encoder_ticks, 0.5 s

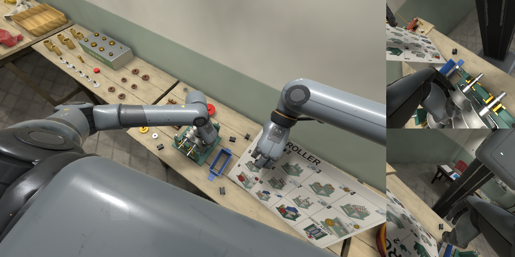R joints 64 61 -72 121 115 -89 -101, 363 -122 1048, 0 0 -100, -99 14 0, 27, tips 17 25 123, 25 68 125, 6 69 124, -13 40 67. L joints 28 48 -58 113 63 -69 -52, 416 104 895, 13 24 -96, 33 90 27, 29, tips 17 -20 123, 25 -68 125, 6 -63 124, -14 -43 56. Torso joints 810. Base. Head 22 60. Camera 112 25 1547, 46 18 -87, 37 -93 0
2774,2737,1231,3428,3356,1032,896,27,17,25,123,25,68,125,6,69,124,-13,40,67,2367,2591,1383,3337,2770,1258,1460,29,17,-20,123,25,-68,125,6,-63,124,-14,-43,56,810,0,0,2048,2295,2733

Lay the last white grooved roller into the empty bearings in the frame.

2775,2736,1231,3426,3357,1031,895,27,17,25,123,25,68,125,6,69,124,-13,40,67,2367,2587,1380,3329,2767,1262,1458,17,17,-18,123,25,-69,125,6,-64,124,-13,-42,57,810,0,0,2048,2295,2733
